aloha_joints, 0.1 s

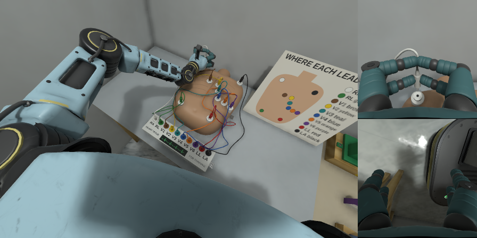R joints -43 7 0 59 -164 19 75, -51 -291 429, -5 0 -100, -6 100 0, 112, tips 19 -66 131, 19 66 131, -19 66 131, -19 -66 131. L joints 89 23 -126 79 -26 -49 -134, 715 83 963, 97 -25 -4, -25 -97 -1, 0, tips 19 5 108, 19 -6 108, -19 -10 107, -19 11 108. Torso joints 677. Base. Head 20 62. Camera 112 21 1358, 44 16 -88, 33 -94 0
[1.559, 0.406, -2.193, 1.379, -0.458, -0.857, -2.334, 0.00, 0.019, 0.005, 0.108, 0.019, -0.006, 0.108, -0.019, -0.010, 0.107, -0.019, 0.011, 0.108, -0.758, 0.115, 0.007, 1.028, -2.854, 0.327, 1.312, 1.00, 0.019, -0.066, 0.131, 0.019, 0.066, 0.131, -0.019, 0.066, 0.131, -0.019, -0.066, 0.131, 0.677, 0.000, 0.000, 0.000, 0.341, 1.082]

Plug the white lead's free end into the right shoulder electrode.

[1.558, 0.410, -2.193, 1.381, -0.465, -0.855, -2.329, 0.00, 0.019, -0.005, 0.100, 0.019, 0.008, 0.096, -0.019, 0.003, 0.096, -0.019, -0.004, 0.096, -0.757, 0.115, 0.007, 1.028, -2.854, 0.327, 1.312, 1.00, 0.019, -0.066, 0.131, 0.019, 0.066, 0.131, -0.019, 0.066, 0.131, -0.019, -0.066, 0.131, 0.677, 0.000, 0.000, 0.000, 0.339, 1.082]
